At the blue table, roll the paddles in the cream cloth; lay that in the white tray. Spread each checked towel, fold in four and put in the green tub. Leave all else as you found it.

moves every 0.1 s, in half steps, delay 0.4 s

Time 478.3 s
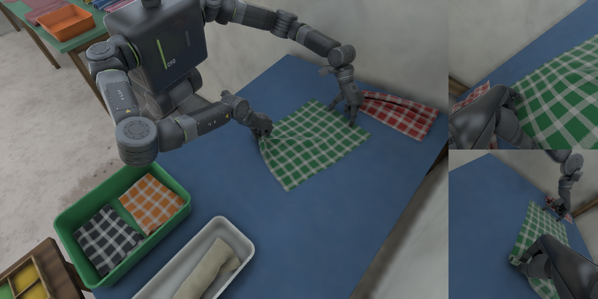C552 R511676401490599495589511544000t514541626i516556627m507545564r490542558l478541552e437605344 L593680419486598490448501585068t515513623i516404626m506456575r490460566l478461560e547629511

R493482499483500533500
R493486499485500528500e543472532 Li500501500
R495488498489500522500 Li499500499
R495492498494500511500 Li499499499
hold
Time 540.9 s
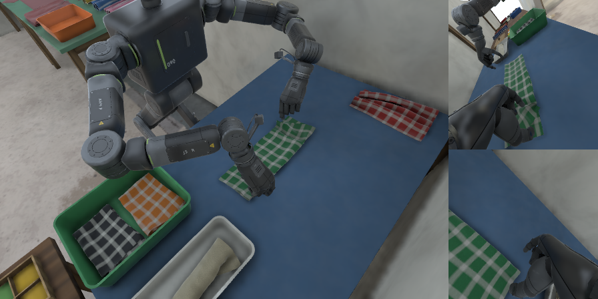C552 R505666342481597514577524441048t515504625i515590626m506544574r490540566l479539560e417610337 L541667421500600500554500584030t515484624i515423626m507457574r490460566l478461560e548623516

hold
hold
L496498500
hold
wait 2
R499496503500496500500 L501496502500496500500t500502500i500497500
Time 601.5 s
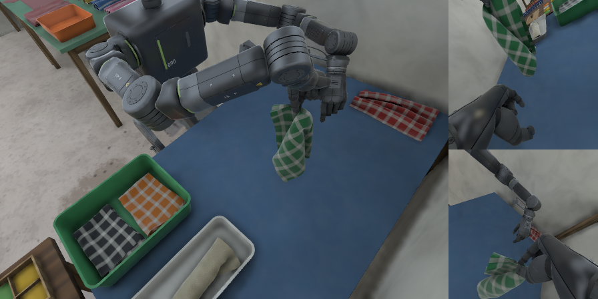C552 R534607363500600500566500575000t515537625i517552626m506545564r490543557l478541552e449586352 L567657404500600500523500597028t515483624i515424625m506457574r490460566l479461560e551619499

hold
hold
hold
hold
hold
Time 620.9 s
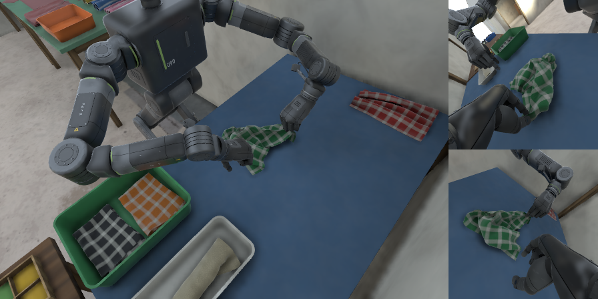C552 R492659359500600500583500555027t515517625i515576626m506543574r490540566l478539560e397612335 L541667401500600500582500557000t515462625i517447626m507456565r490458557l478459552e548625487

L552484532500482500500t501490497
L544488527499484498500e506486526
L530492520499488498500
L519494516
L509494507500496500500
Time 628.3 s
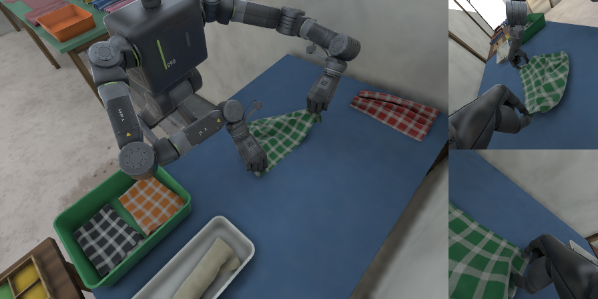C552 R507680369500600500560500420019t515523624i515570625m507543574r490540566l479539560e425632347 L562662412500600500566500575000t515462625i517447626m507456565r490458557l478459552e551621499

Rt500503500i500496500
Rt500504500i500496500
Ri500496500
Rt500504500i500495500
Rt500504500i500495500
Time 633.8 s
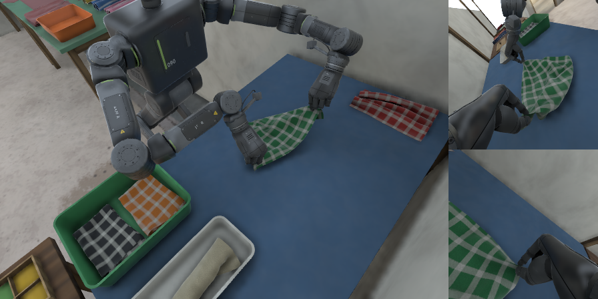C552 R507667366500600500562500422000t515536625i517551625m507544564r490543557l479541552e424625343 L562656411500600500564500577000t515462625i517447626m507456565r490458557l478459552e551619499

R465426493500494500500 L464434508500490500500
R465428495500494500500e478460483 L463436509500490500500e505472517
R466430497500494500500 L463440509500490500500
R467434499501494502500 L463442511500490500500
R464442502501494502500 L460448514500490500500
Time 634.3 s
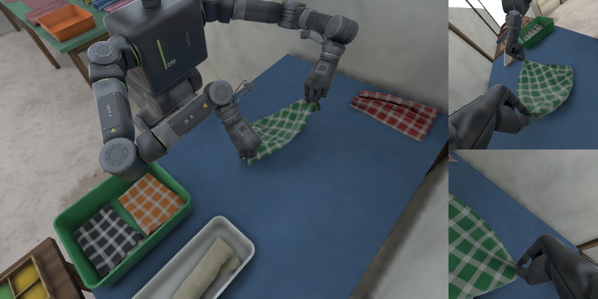C552 R501653365500600500566500425000t515536625i517551625m507544564r490543557l479541552e419618339 L556644413500600500558500581000t515462625i517447626m507456565r490458557l478459552e552615503

R465446504500494500500 L457450516500492500500
R460448508500494500500 L452450520500492500500
R456446509500494500500e474458489 L448450521500492500500
R453448513e469446487 L445450525501492502500
R451448514500496500500e466438490 L442450526501492502500
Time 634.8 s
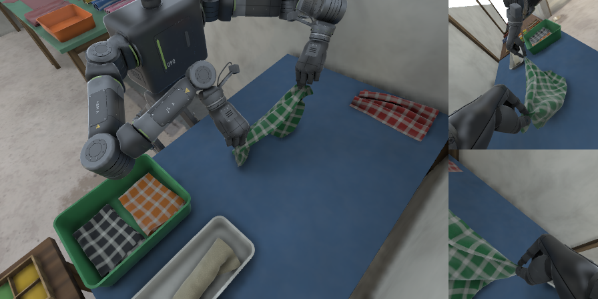C552 R493638365500600500569500428000t515536625i517551625m507544564r490543557l479541552e414610336 L547631416500600500551500586000t515462625i517447626m507456565r490458557l478459552e553609507

R452452515501494502500e467444494 L444452527500492500500
R456454514501494502500e468450496 L446456527500492500500
R462462513e470460495 L453464524500492500500
R468466511500496500500e471460499 L460468519
R476476510e480472499 L469476515500496500500
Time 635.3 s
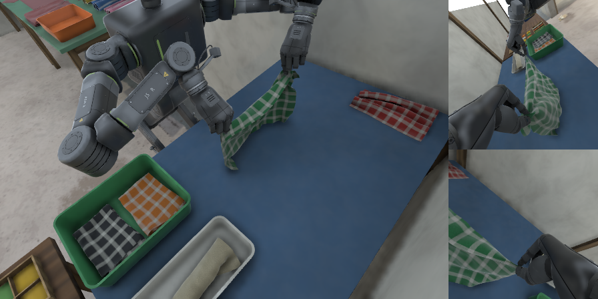C552 R483626367501600500572499431000t515536625i517551625m507544564r490543557l479541552e406598334 L534619421500600500545500589000t515462625i517447626m507456565r490458557l478459552e553604511

R483482507e489484500 L479482511
R491490504e496494500 L490492506501498502500
hold
L498498501
hold
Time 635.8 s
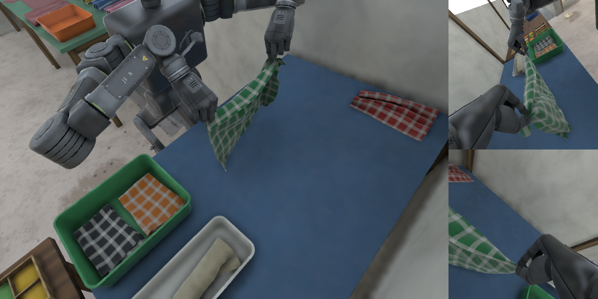C552 R475618370500600500575500434000t515536625i517551625m507544564r490543557l479541552e401590334 L524611426501600499540500592000t515462625i517447626m507456565r490458557l478459552e553601513

hold
hold
hold
hold
R499498503
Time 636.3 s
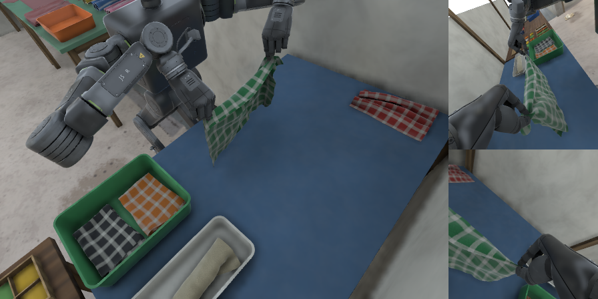C552 R474617371500600500575500434000t515536625i517551625m507544564r490543557l479541552e401590334 L524611427500600500540500592000t515462625i517447626m507456565r490458557l478459552e553600513

hold
hold
hold
hold
hold
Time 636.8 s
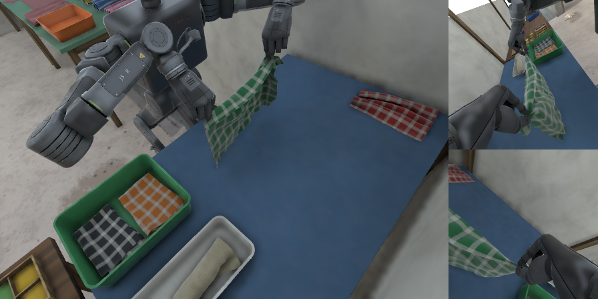C552 R474617371500600500575500434000t515536625i517551625m507544564r490543557l479541552e401590334 L524611426500600500540500592000t515462625i517447626m507456565r490458557l478459552e553600513

hold
hold
hold
hold
hold
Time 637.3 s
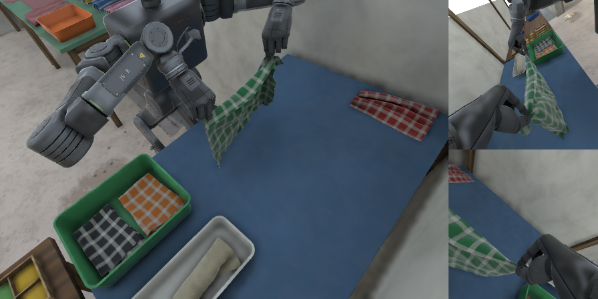C552 R474617371500600500575500434000t515536625i517551625m507544564r490543557l479541552e401590334 L524611426500600500540500592000t515462625i517447626m507456565r490458557l478459552e553600513

hold
hold
hold
hold
hold
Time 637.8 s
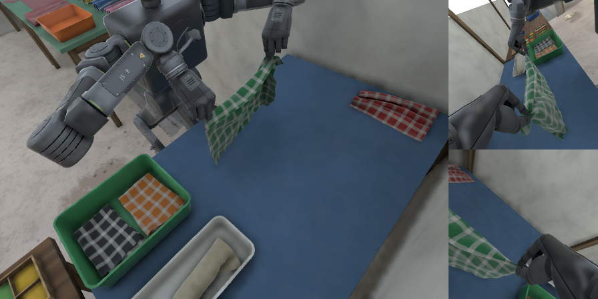C552 R474617371500600500575500434000t515536625i517551625m507544564r490543557l479541552e401590334 L524611426500600500540500592000t515462625i517447626m507456565r490458557l478459552e553600513

hold
hold
hold
hold
hold
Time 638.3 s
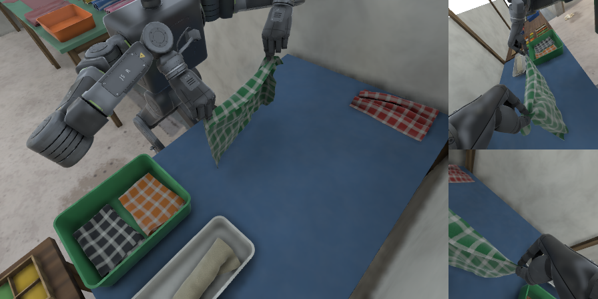C552 R474617371500600500575500434000t515536625i517551625m507544564r490543557l479541552e401590334 L524611426500600500540500592000t515462625i517447626m507456565r490458557l478459552e553600513

hold
hold
hold
hold
hold
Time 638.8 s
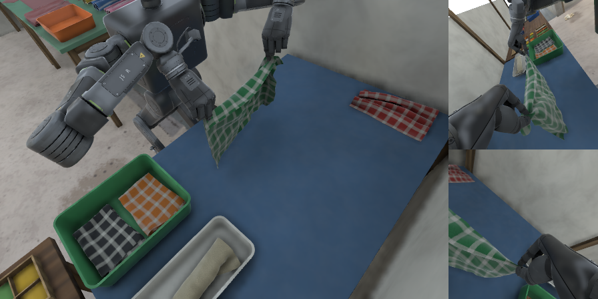C552 R474617371500600500575500434000t515536625i517551625m507544564r490543557l479541552e401590334 L524611426500600500540500592000t515462625i517447626m507456565r490458557l478459552e553600513

R500502500 L500502500500496500500
R502506499 L502506499500490500500
R503514497 L505514496500480500500
R504520494 L506520493499472498500
R506526493 L508526492499464498500
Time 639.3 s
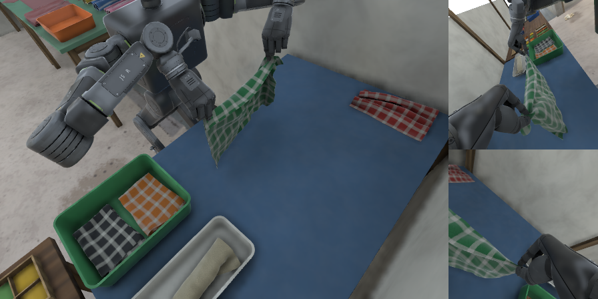C552 R474617371500600500575500434000t515536625i517551625m507544564r490543557l479541552e401590334 L524611426500600500539500592000t515462625i517447626m507456565r490458557l478459552e553600513

R508526492 L508528492500460500500
R508528492 L510530492500458500500
R508528492 L509528490500458500500
R508528492 L510526492500462500500
R507524495 L508522492500466500500e500498496
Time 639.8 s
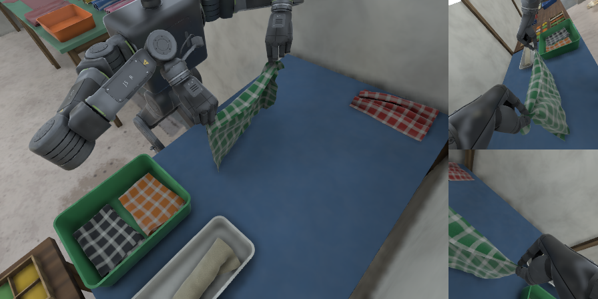C552 R476623369500600500575500434000t515536625i517551625m507544564r490543557l479541552e401593334 L526617425500600500516500599000t514462625i517448626m507456565r490458557l478459552e553601515

R505516496 L507518495499474498500e500498500
R503510497 L503512497499482498500
hold
hold
hold
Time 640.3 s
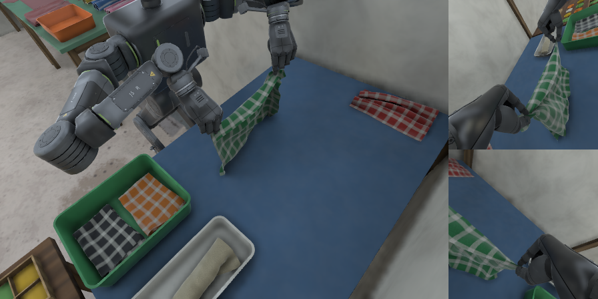C552 R478629367500600500575500434000t515536625i517551625m507544564r490543557l479541552e400597334 L528623423500600500486500599000t514462625i518448626m507456565r490458557l478459552e553602515

L500498500500500500500
hold
hold
hold
hold
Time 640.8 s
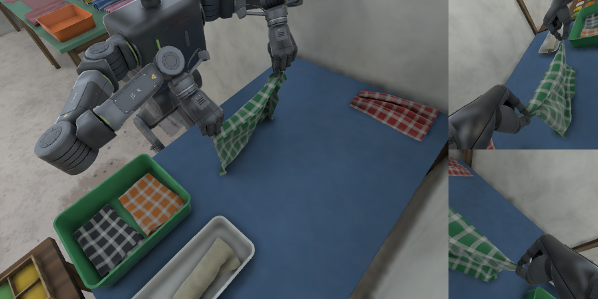C552 R478630367500600500575500433000t515536625i517551625m507544564r490543557l479541552e400597334 L529624422500600500482500598000t514462625i518448626m507456565r490458557l478459552e553602515

hold
hold
hold
R505498496 L505496496500496500500
R511498491 L513494490500492500500
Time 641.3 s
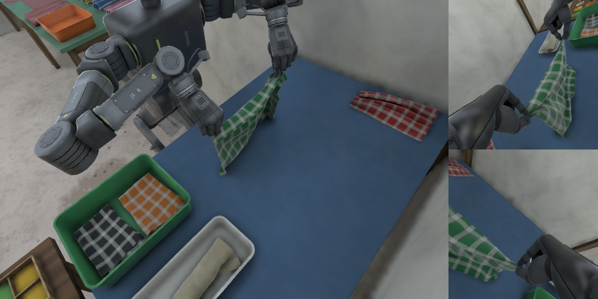C552 R478630367500600500575500434000t515536625i517551625m507544564r490543557l479541552e400597334 L529624422500600500482500598000t514462625i518448626m507456565r490458557l478459552e553602515

R522498480 L524492479500486500500
R529498475 L532490474500484500500
R533498471 L535490470500484500500
R533500471 L537494469500486500500
R533510469500500500500 L536508468500490500500
R533522469503500501500 L536524468499492498500
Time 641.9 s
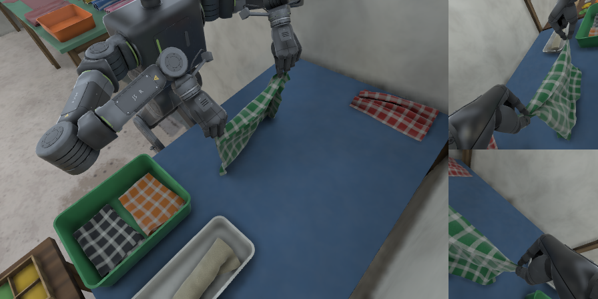C552 R482629364500600500575500434000t515536625i517551625m507544564r490543557l479541552e401598334 L533623419500600500475500597000t514462625i518448626m507456565r490458557l478459552e553602512

R535536470503500503500 L535542468499494498500
R533546471504500505500e513516501 L535550470
R528544478e512514502 L529548477500498500500
R519534483503500501500 L519536483
R508518494 L508518492499498498500
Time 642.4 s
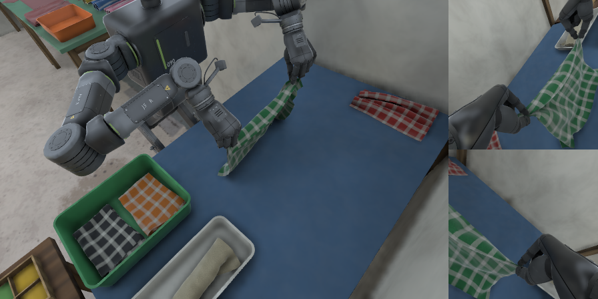C552 R491634356498600502575502434000t515536625i517551625m507544564r490543557l479541552e405600334 L542627411500600500466500594000t514462625i518448626m507456565r490458557l478459552e554604506

R499506498500500500500
hold
hold
hold
hold
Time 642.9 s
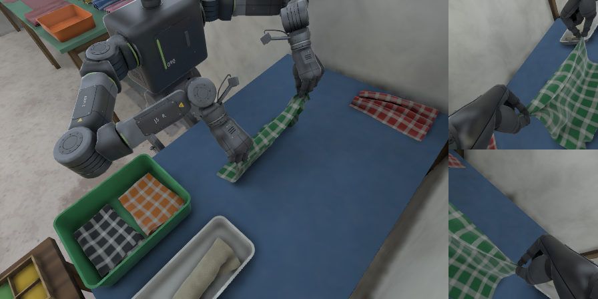C552 R495641352496600504575505434000t515536625i517551625m507544564r490543557l479541552e406603334 L547635407500600500465500594000t514462625i518448626m507456565r490458557l478459552e554608504

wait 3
R503486497 L503486497
R510472492499500498500 L510472492
R519450483497500497500 L517452484
R528438478497500497500 L524438479
R533428471497500497500 L530428473e504462464
R537426469497500497500 L533426471e503458460
R536436468497500497500 L535436470
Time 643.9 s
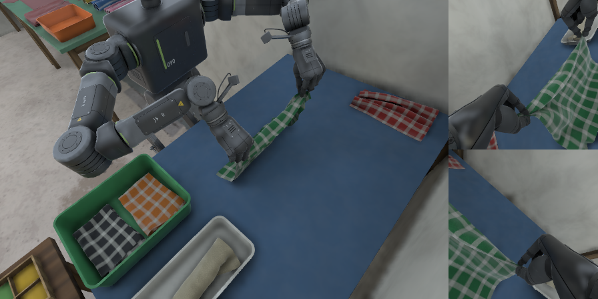C552 R496638351497600503575504434000t515536625i517551625m507544564r490543557l479541552e408601334 L548632406500600500465500594000t514462625i518448626m507456565r490458557l478459552e554606502

R538448467497500497500 L533450471
R538468467 L533468471
R538480467499500498500 L536480468
R542488465e532490509 L539488464
R544490460e534488510 L541490464
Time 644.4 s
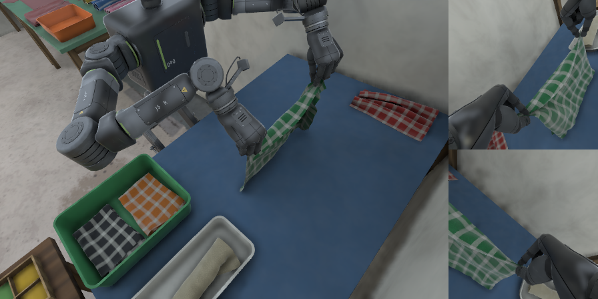C552 R505622343499600500575501434000t515536625i517551625m507544564r490543557l479541552e415594335 L556616399500600500465500594000t514462625i518448626m507456565r490458557l478459552e554598493

R546490459 L543488463
R543490463 L542490465
R540490466 L538492467
R533492471 L532494472
R526494479 L524494479
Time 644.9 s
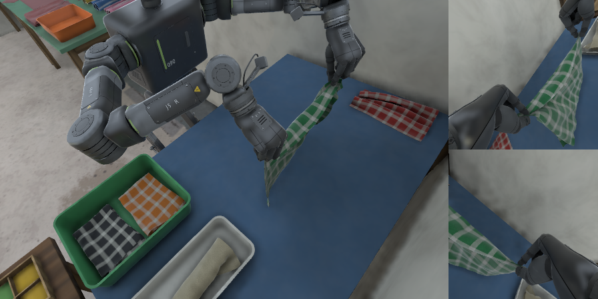C552 R516618334499600500575500434000t515536625i517551625m507544564r490543557l479541552e423592337 L566612390500600500465500594000t514462625i518448626m507456565r490458557l478459552e553595483

R515496485 L516494487
R508496492
hold
hold
hold
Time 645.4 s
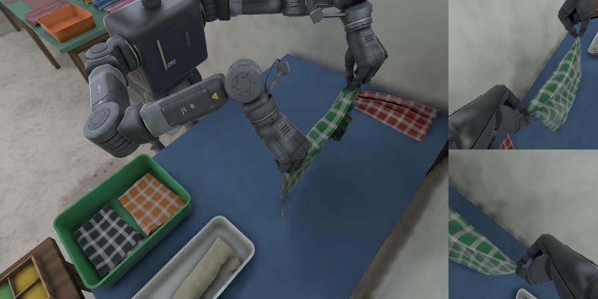C552 R524617327500600500575500434000t515536625i517551625m507544564r490543557l479541552e430591340 L574611382500600500465500594000t514462625i518448626m507456565r490458557l478459552e551593475

hold
hold
hold
hold
hold
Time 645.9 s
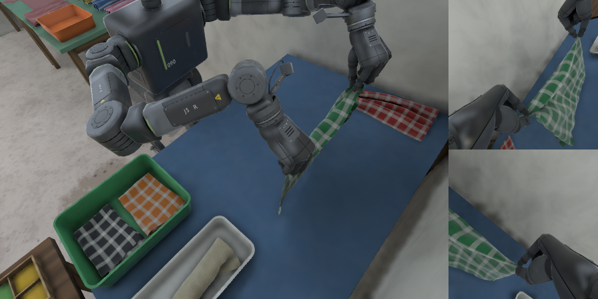C552 R525617326500600500575500434000t515536625i517551625m507544564r490543557l479541552e430591340 L575611382500600500465500594000t514462625i518448626m507456565r490458557l478459552e551593475

hold
hold
hold
hold
hold
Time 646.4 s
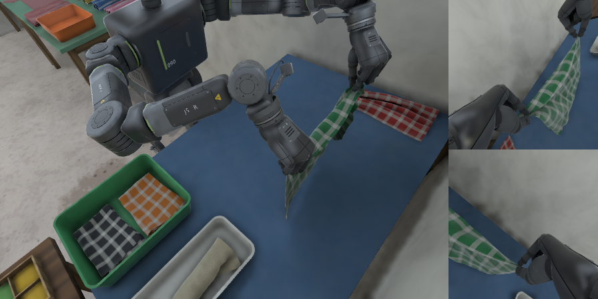C552 R525617326500600500575500434000t515536625i517551625m507544564r490543557l479541552e430591340 L575611382500600500465500594000t514462625i518448626m507456565r490458557l478459552e551593475

hold
hold
hold
hold
hold
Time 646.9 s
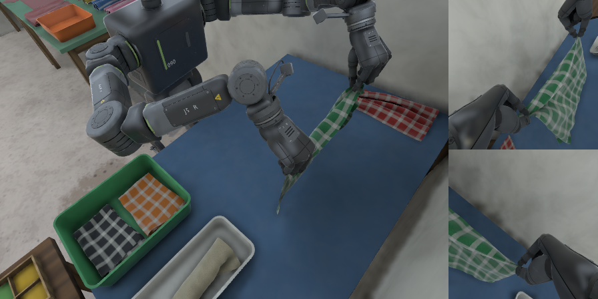C552 R525617326500600500575500434000t515536625i517551625m507544564r490543557l479541552e430591340 L575611382500600500465500594000t514462625i518448626m507456565r490458557l478459552e551593475

hold
hold
hold
hold
hold
